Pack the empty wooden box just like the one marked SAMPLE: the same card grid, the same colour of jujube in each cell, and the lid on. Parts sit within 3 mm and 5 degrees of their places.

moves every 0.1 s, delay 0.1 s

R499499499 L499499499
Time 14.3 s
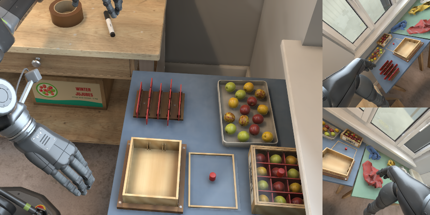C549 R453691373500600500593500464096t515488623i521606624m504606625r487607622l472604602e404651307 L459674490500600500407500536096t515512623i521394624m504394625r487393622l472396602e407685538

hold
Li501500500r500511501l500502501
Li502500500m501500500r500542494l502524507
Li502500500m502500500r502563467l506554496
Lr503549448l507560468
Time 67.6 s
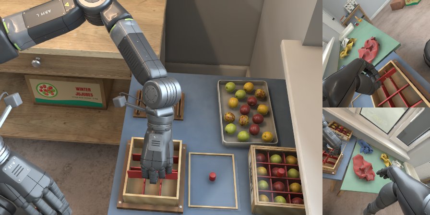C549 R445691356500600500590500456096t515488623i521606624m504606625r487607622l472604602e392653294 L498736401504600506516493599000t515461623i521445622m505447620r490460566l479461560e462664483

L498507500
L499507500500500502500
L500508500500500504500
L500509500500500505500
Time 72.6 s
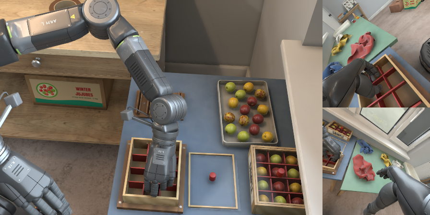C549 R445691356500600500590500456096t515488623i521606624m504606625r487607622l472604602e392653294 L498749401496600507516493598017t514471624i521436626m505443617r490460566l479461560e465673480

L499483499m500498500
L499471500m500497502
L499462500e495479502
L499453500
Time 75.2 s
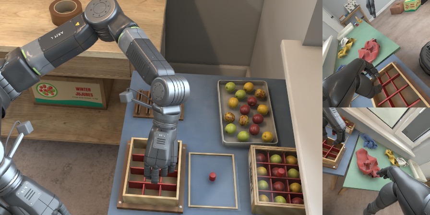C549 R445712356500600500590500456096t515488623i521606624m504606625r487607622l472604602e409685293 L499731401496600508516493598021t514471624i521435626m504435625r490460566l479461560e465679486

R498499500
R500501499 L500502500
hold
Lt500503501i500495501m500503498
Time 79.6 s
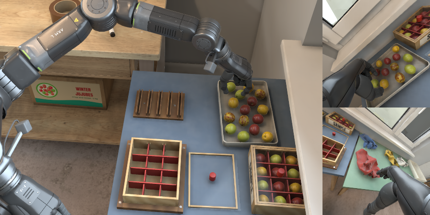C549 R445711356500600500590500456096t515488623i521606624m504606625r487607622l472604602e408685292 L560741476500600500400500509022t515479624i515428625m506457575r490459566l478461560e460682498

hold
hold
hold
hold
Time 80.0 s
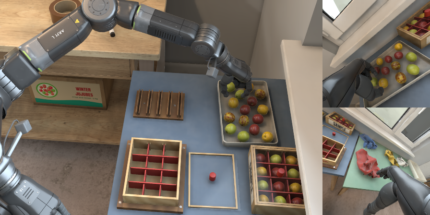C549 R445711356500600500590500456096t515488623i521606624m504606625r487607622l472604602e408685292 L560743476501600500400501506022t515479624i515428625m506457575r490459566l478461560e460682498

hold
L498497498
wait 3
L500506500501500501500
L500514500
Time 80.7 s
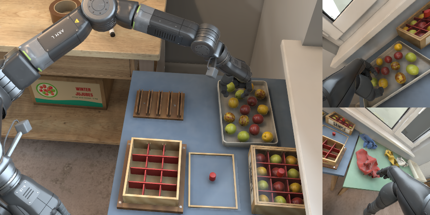C549 R445711356500600500590500456096t515488623i521606624m504606625r487607622l472604602e408685292 L560743476501600500400501506022t515479624i515428625m506457575r490459566l478461560e461682498

L500517500
L499514500
L498508500
hold
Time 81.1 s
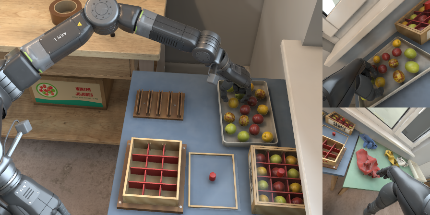C549 R445711356500600500590500456096t515488623i521606624m504606625r487607622l472604602e408685292 L561749476500600501400500506022t515479624i515428625m506457575r490459566l478461560e462685497

hold
hold
Lt500495500i500504500
hold
Li500504500
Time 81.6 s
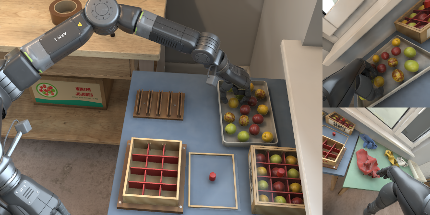C549 R445711356500600500590500456096t515488623i521606624m504606625r487607622l472604602e408685292 L561750476500600500400500506021t515478624i515428625m506457575r490459566l478461560e462685497

Lt500496500i500504500
Lt500498500i500502500
Lt500494499i500506499m500500497r500500497l501500498
L499494499
L499485499t501492498i501508498m500500497r500500497l501500497
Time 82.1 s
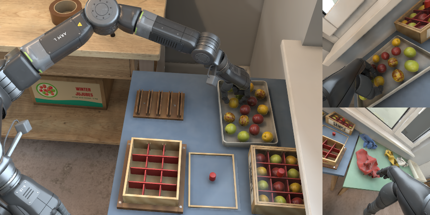C549 R445711356500600500590500456096t515488623i521606624m504606625r487607622l472604602e408685292 L560750476500600501400500506015t515474624i515431626m506457573r490459565l479460559e462685497

L495475496500497499500i501508498m500500497r500500497
L489468491500493498500m500500497r500500497l500500498
L481470482500490497500t500493499m500500497r500500497l500500498
L472478473500487497500
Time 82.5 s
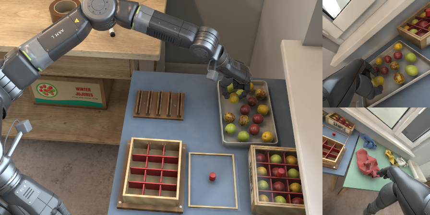C549 R445711356500600500590500456096t515488623i521606624m504606625r487607622l472604602e408685292 L558740474502600500400502499015t515474624i515432625m506457569r490459561l479460556e457676498

L465487467500485497500m500500497r500499497l500499498
L463493464501485496500
L463498464501485496500e494482490
L462499464501485497500m500499498r499499499l500499499e501496495
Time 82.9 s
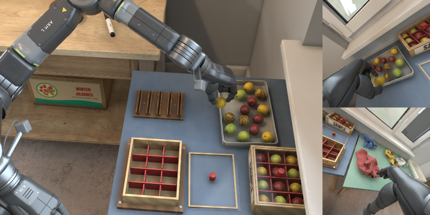C549 R445711356500600500590500456096t515488623i521606624m504606625r487607622l472604602e408685292 L544735460508600502403508479015t515474624i515432625m506457566r490459558l478459553e452664495

L462499464501485497500e506502494
L463499464501485497500e510501486
L463500463502485497500e515504481
L463499462502484497500e519508477
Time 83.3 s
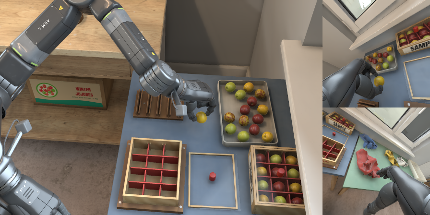C549 R445711356500600500590500456096t515488623i521606624m504606625r487607622l472604602e408685293 L528735445512599506410514458015t515474625i515432625m506456564r490458558l478459553e455665491

L464501463502485497500e522512474
L466503466502486498500e521511471
L472506473501489499500e519513474
L480510481501492500500e516514479
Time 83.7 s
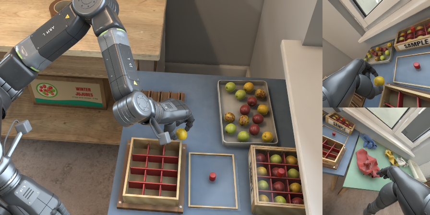C549 R445711356500600500590500456096t515488623i521606624m504606625r487607622l472604602e408685293 L514736430516598512422520441015t515474625i515432625m506456564r489458558l478459553e463669480

L489510489501495500500e510508484
L495505496
hold
hold
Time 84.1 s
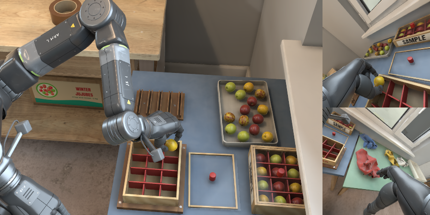C549 R445711356500600500590500456096t515488623i521606624m504606625r487607622l472604602e408685293 L510739427516598514426521436015t515474625i515432625m506456564r489458558l478459553e465671476

hold
hold
hold
L500500500
hold
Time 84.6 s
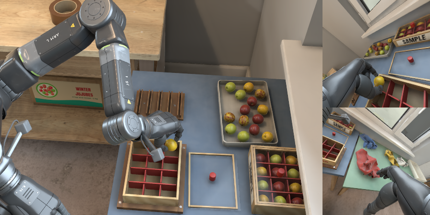C549 R445711356500600500590500456096t515488623i521606624m504606625r487607622l472604602e408685293 L510739427516598514426521436015t515474625i515432625m506456564r489458558l478459553e465671476

hold
hold
L498503500
L498507500
L499510500
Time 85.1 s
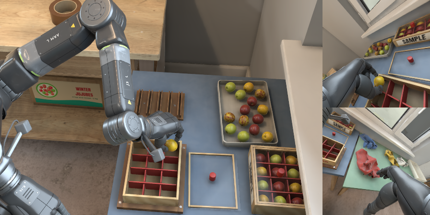C549 R445711356500600500590500456096t515488623i521606624m504606625r487607622l472604602e408685293 L510740427515598514426521436015t515474625i515432625m506456564r489458558l478459553e465671476

L499509500
L499505501
hold
hold
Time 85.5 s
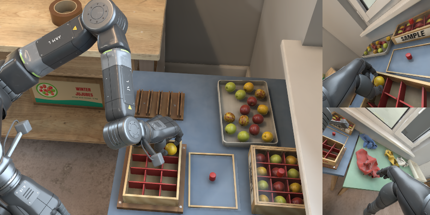C549 R445711356500600500590500456096t515488623i521606624m504606625r487607622l472604602e408685293 L510744427515598514426521436015t515474625i515432625m506456564r489458558l478459553e466673475

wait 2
Lt500494499i500505499
Lt500498500i500502500
L499498500t500501500i500499500
Lt500501500i500499500
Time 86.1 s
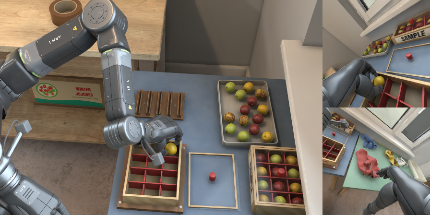C549 R445711356500600500590500456096t515488623i521606624m504606625r487607622l472604602e408685293 L510744427515598514426521436017t515475625i515431626m506456564r489458558l478459553e466673476

Lt500502500i500498500
Lt500502500i500498500
Lt500503500i500498500m500500502r500500501l500501501
Lm500501504r500502503l500502502
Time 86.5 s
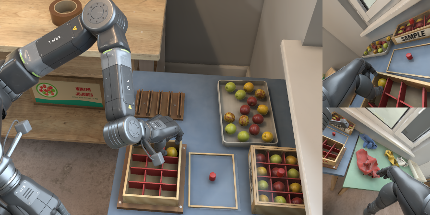C549 R445711356500600500590500456096t515488623i521606624m504606625r487607622l472604602e408685293 L510744427515598514426521436020t515477625i515429625m506456564r490458558l478459553e466673476

hold
Lr500500502l501500502
hold
L499498499
L499496500t500502500
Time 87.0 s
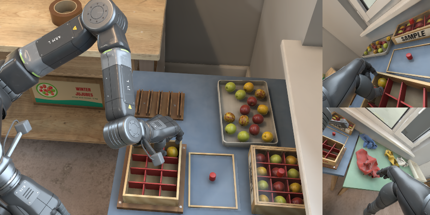C549 R445711356500600500590500456096t515488623i521606624m504606625r487607622l472604602e408685293 L510744427515598514426521436021t515478625i515428625m506457568r490459561l478460555e466673475

L500488500t501502500
L503481503499501500500m500500502r500500502l500501501
L514482512499505501500t500499500r500501503l500501502
L527487521498509502500i500499500m500500502r500501503l501501503
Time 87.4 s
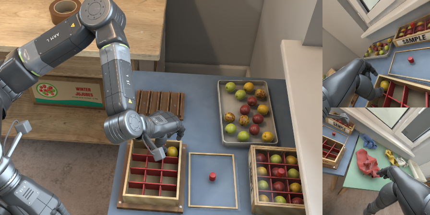C549 R445711356500600500590500456096t515488623i521606624m504606625r487607622l472604602e408685293 L513738429515598512424520438022t515480625i515428625m506457569r490459563l478461557e464671479

L537493528498512503500m500500502r500500502l501500502
L542495532498514503500m500500502r500500502l500500502
L544497533498514504500m500500502l500500501
L544498533498514504500m500500502e496520524
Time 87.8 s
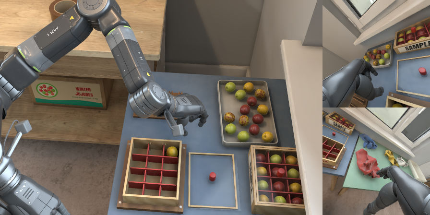C549 R445711356500600500590500456096t515488623i521606624m504606625r487607622l472604602e408685293 L531736442511599507412513454022t515479625i515427626m506457572r490460565l478461559e460675492

L544499533498515503500m500500502e498519518
L545499534498515503500m500500502
L545499533498514503500
L544500532498514503500
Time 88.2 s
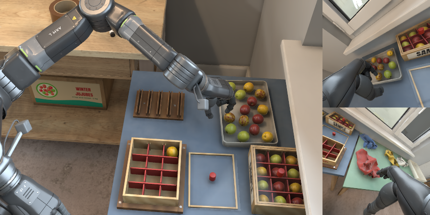C549 R445711356500600500590500456096t515488623i521606624m504606625r487607622l472604602e408685293 L550736456505600502404506473022t515479625i515427626m506457574r490460566l478461559e461682497

L543503530499514503500
L539506527499513503500
L529511520499511502500
L518514512500508501500
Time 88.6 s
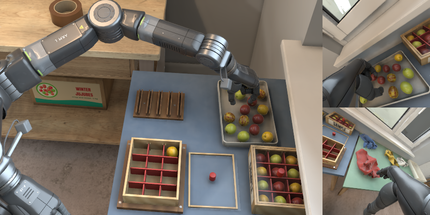C549 R445711356500600500590500456096t515488623i521606624m504606625r487607622l472604602e408685292 L566740468500600500400500491022t515479625i515427626m506457574r490460566l478461559e467689491

L507509505500504500500
L501502501
hold
hold
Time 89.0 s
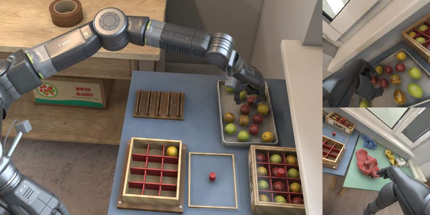C549 R445711356500600500590500456096t515488623i521606624m504606625r487607622l472604602e408685292 L569742469500600500400500495022t515479625i515427626m506457574r490460566l478461559e468691489

hold
hold
L498498498
hold
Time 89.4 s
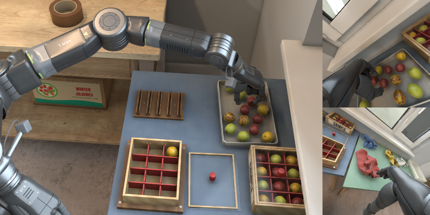C549 R445711356500600500590500456096t515488623i521606624m504606625r487607622l472604602e408685292 L569743469500600500400500495022t515479625i515427626m506457574r490460566l478461559e468691489

hold
hold
L499505499
L499513499
L499517499
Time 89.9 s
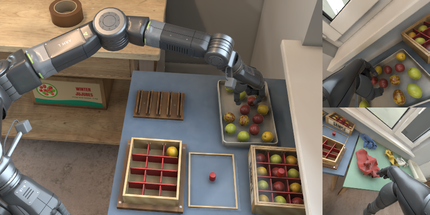C549 R445711356500600500590500456096t515488623i521606624m504606625r487607622l472604602e408685292 L569744469500600500400500495022t515479625i515427626m506457574r490460566l478461559e468692489

L498514500
L498507500
L498501500
hold
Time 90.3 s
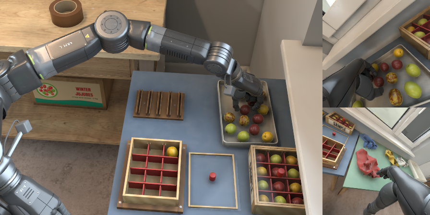C549 R445711356500600500590500456096t515488623i521606624m504606625r487607622l472604602e408685292 L569750469500600500400500495022t515479625i515427626m506457574r490460566l478461559e468694490

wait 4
L498497500
hold
L499498500
hold
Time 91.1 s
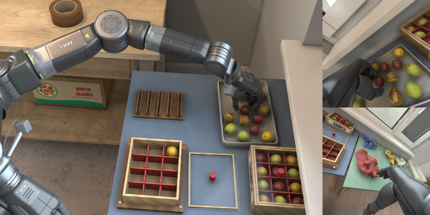C549 R445711356500600500590500456096t515488623i521606624m504606625r487607622l472604602e408685292 L569750469500600500400500495022t515479625i515427626m506457574r490460566l478461559e468694490

hold
Lt500494500i500506500
hold
Lt500494500i500506500
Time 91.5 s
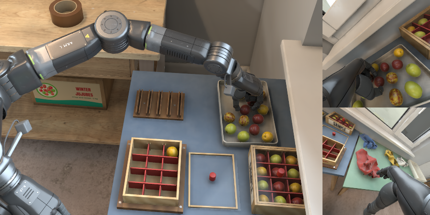C549 R445711356500600500590500456096t515488623i521606624m504606625r487607622l472604602e408685292 L569750469500600500400500495016t515475625i515431626m506457574r490460566l478461559e468694490

Lt500498499i500503499
Lt501494498i501507498m500499498r500500498l501500498
Lt501493498i501507498m500500497r500500497
L498493500t501492498i501507498m500500497r500500497l501500497
L498484500i501507499m500500497r500500497
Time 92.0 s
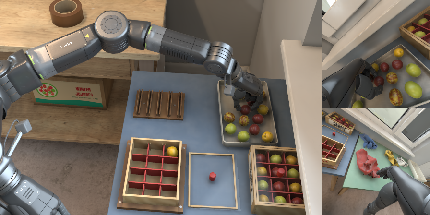C549 R445711356500600500590500456096t515488623i521606624m504606625r487607622l472604602e408685292 L569750469500600500400500495015t515474624i515432625m506457572r490460563l479461558e468694490

L495474496500503499500t500493499m500500497r500500497l500500498
L490467489500507498500m500500497r500500497l500500498
L482467480500510498500
L474475469500513497500m500500497r500499498l501499498
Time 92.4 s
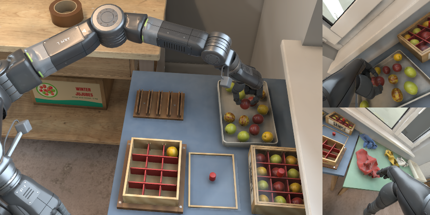C549 R445711356500600500590500456096t515488623i521606624m504606625r487607622l472604602e408685292 L565737464502600500400502504014t515474624i515432626m507457568r490460560l479461554e465688493

L468486463500513497500
L466493460500513497500e490498515
L465496458499514497500m500499499r500499499l500499499e492502513
L465498459499514497500
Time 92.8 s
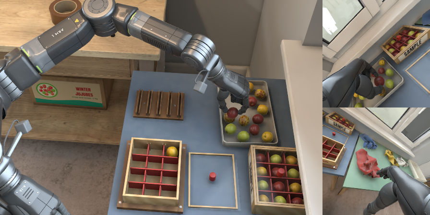C549 R445711356500600500590500456096t515488623i521606624m504606625r487607622l472604602e408685292 L551734448507600499403507524015t515474624i515432626m507456565r490459558l479460553e460686501

L466499460499514498500
L466499459499513498500
L466499459498513498500
L465498459498514497500
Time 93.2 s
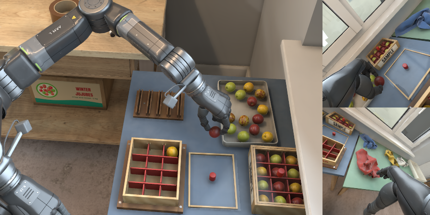C549 R445711356500600500590500456096t515488623i521606624m504606625r487607622l472604602e408685292 L537734430510599496410511542015t515474624i515432626m507456565r490458558l479459552e458685503

L465498460498514497500
L465499460498514498500e504499494
L466499459498513498500e506500492
L466500460498513498500e507498489
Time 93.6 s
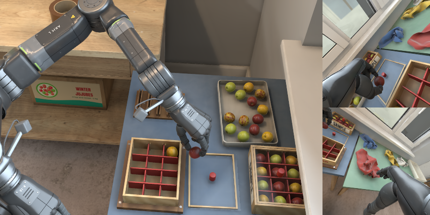C549 R445711356500600500590500456096t515488623i521606624m504606625r487607622l472604602e408685293 L523734413513599491421516559015t515474624i515432626m507456565r490458558l479459552e459684501

L467501461498513498500e507499490
L469504463498513498500
L475508470498511498500
L483512481498508499500
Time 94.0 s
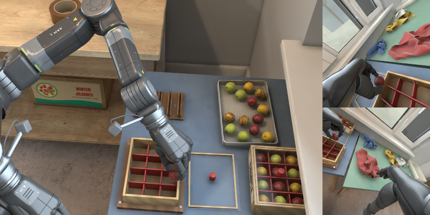C549 R445711356500600500590500456096t515488623i521606624m504606625r487607622l472604602e408685293 L510736398514598486433520572015t515474624i515432626m507456565r490458558l479459552e462684497

L490511490499504500500
L496505496
hold
hold
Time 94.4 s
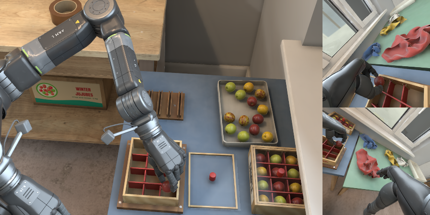C549 R445711356500600500590500456096t515488623i521606624m504606625r487607622l472604602e408685293 L508739395514598484436521574015t515474624i515432626m507456565r490458558l479459552e463685495

hold
L499499500
L499500500
L499503500
L499507500
L498509500
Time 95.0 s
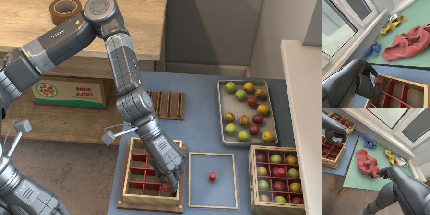C549 R445711356500600500590500456096t515488623i521606624m504606625r487607622l472604602e408685293 L508741395514598484436521574015t515474624i515432626m507456565r490458558l479459552e463685495

L498508500t502493498r500499499
L499504500
hold
L499499500
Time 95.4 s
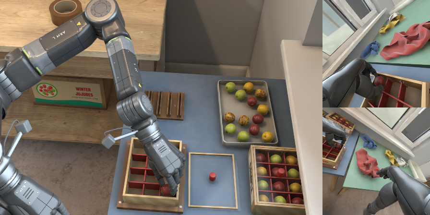C549 R445711356500600500590500456096t515488623i521606624m504606625r487607622l472604602e408685293 L508743395514598484436521574015t516474624i515432626m507456565r490458557l479459552e463686495

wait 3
L499499500t500493499
hold
hold
Lt500497499i500504499
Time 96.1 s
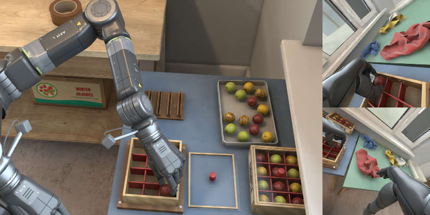C549 R445711356500600500590500456096t515488623i521606624m504606625r487607622l472604602e408685293 L508744395514598484436521574015t516474624i515432626m507456565r490457557l479459552e463686495

Lt500500499i500501500
Lt500501500i500499500
Lt500501500i500498500
Lt500502500i500497500
